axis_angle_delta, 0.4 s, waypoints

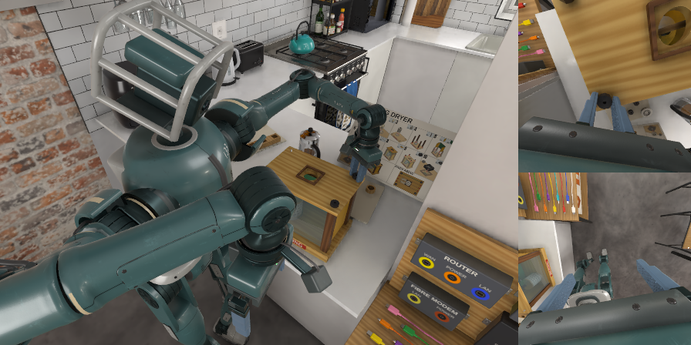R 357 -207 439, 0 0 -100, 0 -100 0, 110. L 397 371 255, 1 -1 -100, -77 64 -1, 25. Base. Camera 470 -428 899, -36 67 -65, 89 46 0

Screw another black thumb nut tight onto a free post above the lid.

right position: 0.0 0.0 0.0
left position: -0.1 0.1 0.0; rotation: 0.01 -0.01 -1.00 37.3; gripper: 1.7
base: 0.0 0.0 0.0
